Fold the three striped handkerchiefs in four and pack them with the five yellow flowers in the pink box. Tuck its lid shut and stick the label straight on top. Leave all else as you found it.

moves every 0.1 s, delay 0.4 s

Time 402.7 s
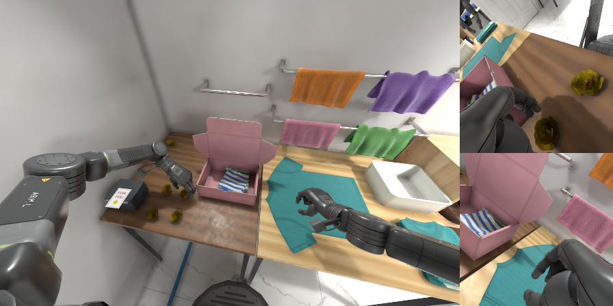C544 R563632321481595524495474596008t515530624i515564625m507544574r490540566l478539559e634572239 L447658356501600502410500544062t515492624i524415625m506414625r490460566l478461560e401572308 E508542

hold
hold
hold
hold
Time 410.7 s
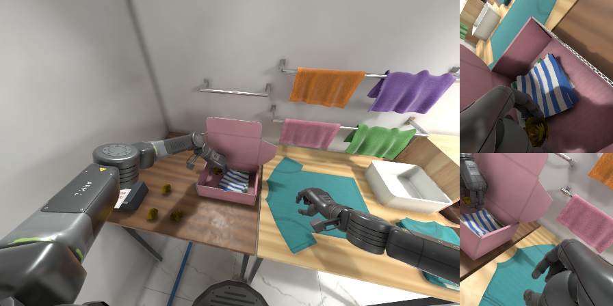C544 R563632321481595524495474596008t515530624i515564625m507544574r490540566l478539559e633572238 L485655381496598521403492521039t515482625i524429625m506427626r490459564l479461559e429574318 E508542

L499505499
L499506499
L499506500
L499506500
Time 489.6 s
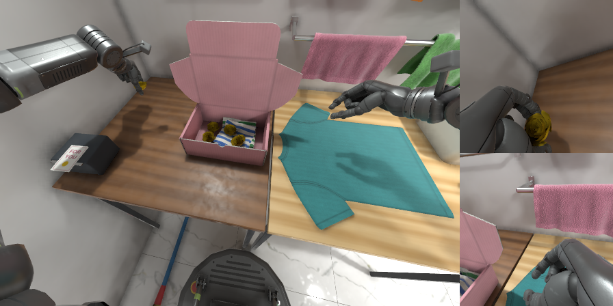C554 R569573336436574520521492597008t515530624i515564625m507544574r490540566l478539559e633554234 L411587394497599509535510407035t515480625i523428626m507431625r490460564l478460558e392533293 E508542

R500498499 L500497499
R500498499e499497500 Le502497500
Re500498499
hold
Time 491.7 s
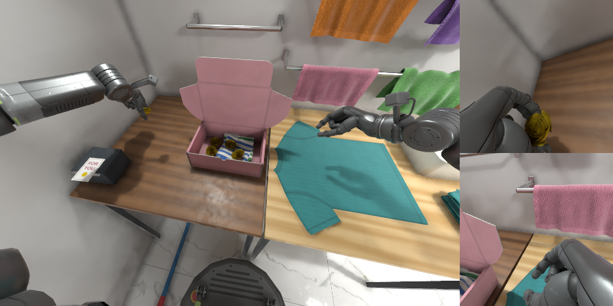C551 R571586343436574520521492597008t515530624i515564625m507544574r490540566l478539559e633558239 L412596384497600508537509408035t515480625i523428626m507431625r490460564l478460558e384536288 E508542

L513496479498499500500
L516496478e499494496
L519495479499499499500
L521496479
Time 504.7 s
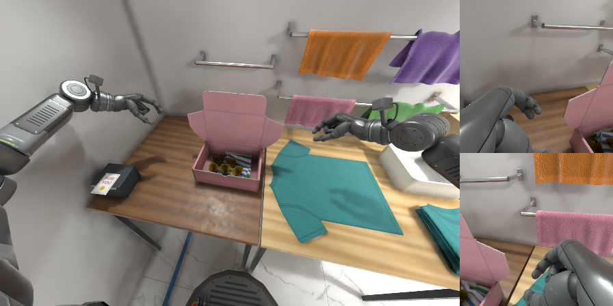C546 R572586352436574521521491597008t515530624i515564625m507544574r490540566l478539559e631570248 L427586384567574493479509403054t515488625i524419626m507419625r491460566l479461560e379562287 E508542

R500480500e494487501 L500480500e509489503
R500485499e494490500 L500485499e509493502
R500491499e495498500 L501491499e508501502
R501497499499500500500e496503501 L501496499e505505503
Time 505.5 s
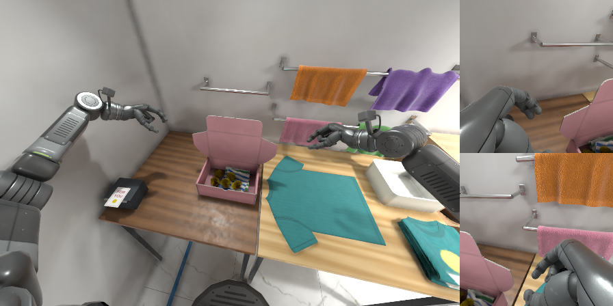C544 R573590359436574521521491597008t515530624i515564625m507544574r490540566l478539559e627578254 L428590390567574493479510403054t515488625i524419626m507419625r491460566l479461560e386573294 E508542

hold
Lt500503500i499495500m499506498
Lt500511501i496487501m498521488
Lt500519500i494481500m499533470
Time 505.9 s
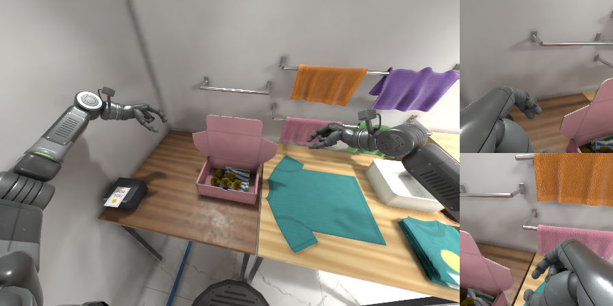C544 R573590358436574520521492597008t515530624i515564625m507544574r490540566l478539559e627579254 L428590390567574493479509403054t515488625i524419626m507419625r491460566l479461560e386573294 E508542

Lt501520498i494482497m500530458
Li495489497m501516467
Lt500506498
Lm501501494
Lm501500495
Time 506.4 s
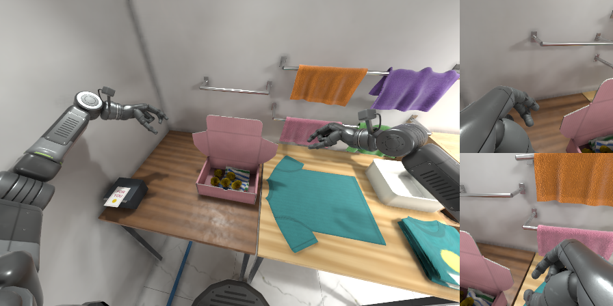C544 R573590358436574520521492597008t515530624i515564625m507544574r490540566l478539559e627579254 L428590390567574493479509403061t515499626i520405627m505441611r491460566l479461560e386573294 E508542

R500500499t500499500i500501500 L501499499t500493501i500503501
R499501502500500501500 L503501502t500487502i500508502
R498503507500500502500 L506503505499500499500t500484501i500511501
R496506512500500503500 L508506508498500498500t500487500i500513500
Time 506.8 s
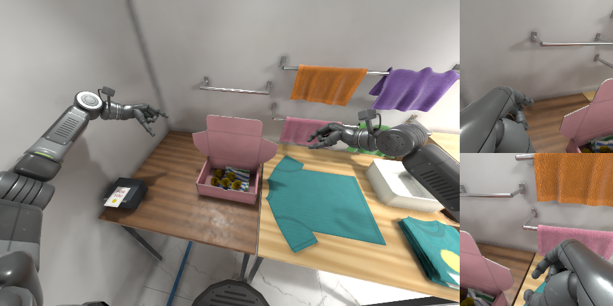C544 R573590358436574520521492597008t515530624i515564625m507544574r490540566l478539559e627579254 L428590390567574493479509403071t515512623i515394624m506457578r491460566l479461560e386573294 E508542

R495508515500500503500 L510507511498500497500t500489500i500511500
R494509516500500504500 L513509512498500497500t500488500i500512500
R494509516500500504500 L514509511498500497500t500486500i500513500
R493509516499499504500 L514509510498500497500t500487500i500512500
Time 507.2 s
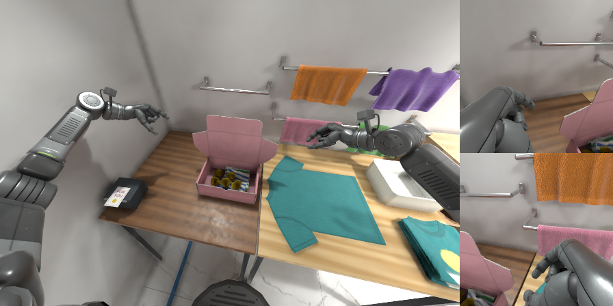C544 R573591360435573520521492597009t515529624i515564625m507544574r490540566l478539559e626580255 L429591391568573492479509403055t515500625i515403626m507457574r491460566l479461560e388574295 E508542

R492509515499499504500 L513509509498500497500t500491500i500512500
R491509514500500504500 L514510509498500497500t500492500i500512500
R491510513500500504500 L514510508498500497500t500500499i500502500
R491510512500500504500 L514510506498500496500t501495499i501505499m500500498r500500497l500500498
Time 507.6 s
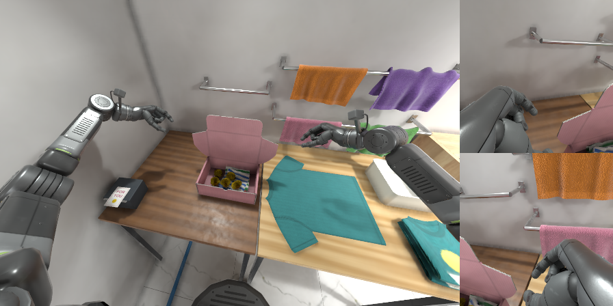C544 R570595366431570520521494597009t515529624i515564625m507544574r490540566l478539559e622583260 L434594395571570490479507402031t515484625i515419625m507457574r491460566l479461560e393575300 E508542

R490510510499500504500 L514509505498500496500t500497500i500504500m500499500r499500500l500499500
R489510509499500504500 L514510503497500497500t500499500i500503500
R489510508499500504500 L514509502497500497500t500497499i500505499m500500498r500500498l500499498
R489511507500500504500 L514510501498500497500t500501500i499500500m500500501r500500501l500501500
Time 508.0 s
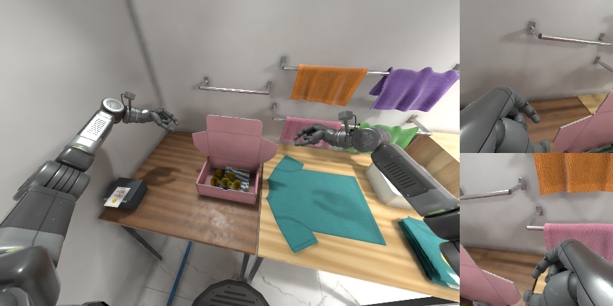C544 R567599372428566518521496598009t515529624i515564625m507544574r490540566l478539559e618586265 L440599399574567487479504402015t515474624i515431625m507457574r491460566l479461560e400576305 E508542

R488511505500500504500 L514510500498500497500t500496499i500504499m499500500r500500499l500500499
R487510503500500503500 L514510498498500497500t500501501i500499501m499500502r500500502l500500501
R487509502500500502500 L514510497t500499500i500501500r500500501
R486510502500500501500 L515510496t500497499i500504499m500500498r500500498l501500499
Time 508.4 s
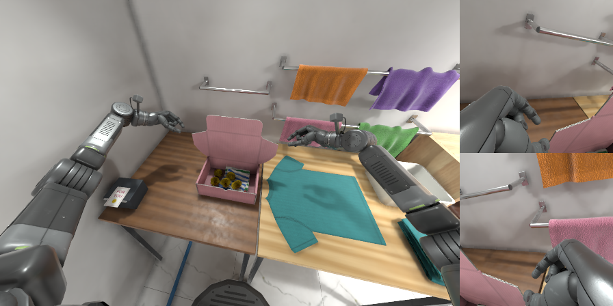C544 R562603377424562517520498598009t515529624i515564625m507544574r490540566l478539559e613589269 L445603401577562485479502402011t515472624i516435625m507456573r490460565l479460559e405578307 E508542

R485511502 L515510496t500499500i500501500m501500500r500499500l500500501
R485510502 L516510496t500501501i500498501m500500501r500500501
R486509502 L515509496l500500501
R489507501 L512507496
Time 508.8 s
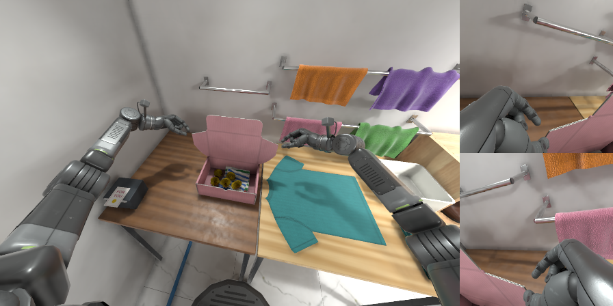C544 R557607379421559517520499598009t515529624i515564625m507544574r490540566l478539559e610592271 L451607401579559483479500402010t515471624i516436625m506457574r490460566l478461559e408581308 E508542

R492505500 L509505496
hold
hold
hold
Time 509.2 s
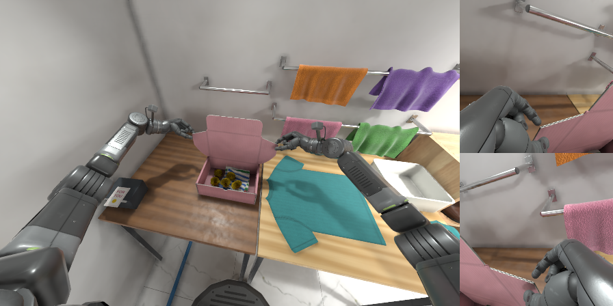C544 R551612380421559517520499598009t515529624i515564625m507544574r490540566l478539559e606594272 L457612400579559483479500402010t515471624i516435626m506457574r490460566l478461560e409584307 E508542

hold
hold
L501498499
R501498499 L502498499
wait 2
R500498499
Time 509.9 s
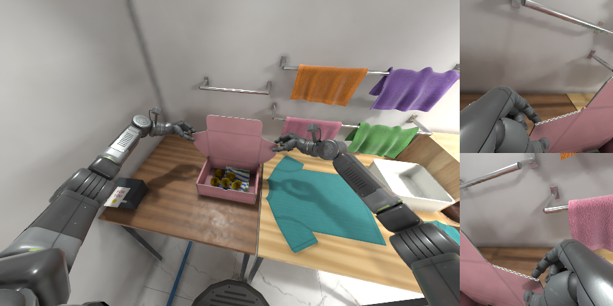C544 R549613380421559517520499598009t515529624i515564625m507544574r490540566l478539559e605595273 L459613399579559483479500402010t515471625i516435626m506457574r490460566l478461560e409585306 E508542

hold
Rt500503500i500497500 Lt500496500i500505500
Rt500505500i500495500 Lt500494500i500506500
Li500507500
Rt500505500i501495500 Lt500495500i501507500
Rt500504500i501495500 Lt500495500i501507500
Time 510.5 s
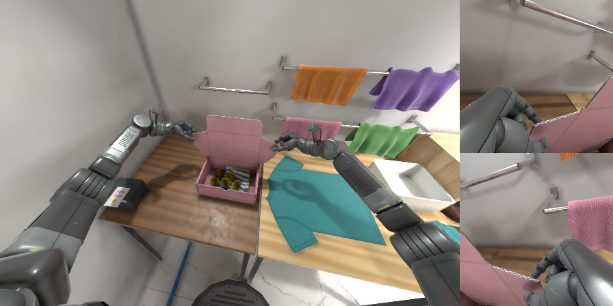C544 R550613380421559517520499598009t515529624i515564625m507544574r490540566l478539559e605595273 L459613399579559483479500402010t515471625i516435626m506457574r490460566l478461560e409585306 E508542

Rt500504500i501495500 Lt500495500i501507499
Rt499505500i500495500 Lt499495500i500505499
Rt499505500i500495500 Lt499498499
Rt500502500 Lt500495498i501507498m500500499r500500499l500500499
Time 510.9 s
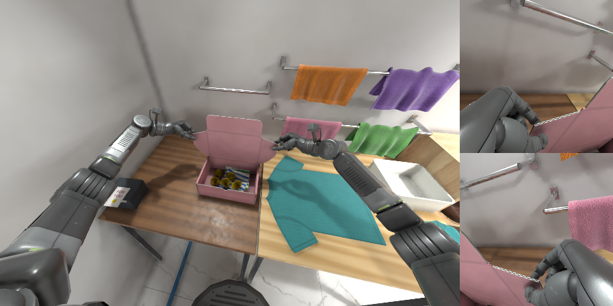C544 R549613380421559517520499598001t515535624i516558626m507544574r490540566l478539559e605595273 L459613399579559483479500402000t515464625i516443626m506457574r490460566l478461560e409585306 E508542

Rt501504498i501495498m500500499r500500499 Lt501494497i502509497m500500497r500500497l501500497
Rt501506497i501494497m500500497r500500497l501500497 Lt501493498
Rt500509498i501493498 Li501507498m500500497r500500497
Rt500509498m500500497r500500497 L500498498m500500497r500500497l500500498
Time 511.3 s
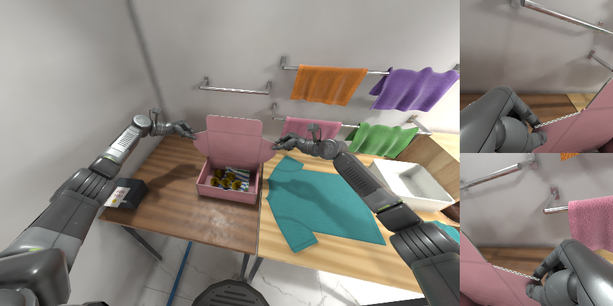C544 R549613380421559517520499598000t515539625i516554626m507544574r490540566l478539559e605595273 L459613399579559483479500402000t515462625i516446626m506457574r490460566l478461559e409585306 E508542

Rt500508498i501492498m500500497r500500497l500500498 Lm500500497l500500498
Rm500500497l500501498
Lm500500497r500499498l500499498
Rm500500497r500501498l500501498
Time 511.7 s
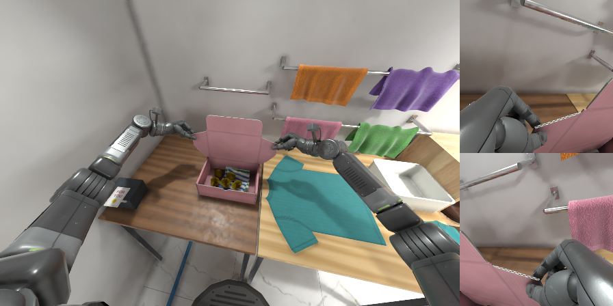C544 R549613380421559517520499598000t515539625i516553626m507544572r490540563l479539557e605595273 L459613399579559483479500402000t515461624i517448626m506456571r490460563l479461557e409585306 E508542

L500498499500499500500
R500500497499502500500 L500498498500497500500
R499500496499505501500 L500499496499495500500
R498500494498508501500 L499499494499493500500
R497500492498510501500e505501493 L499499492498490500500e480502485
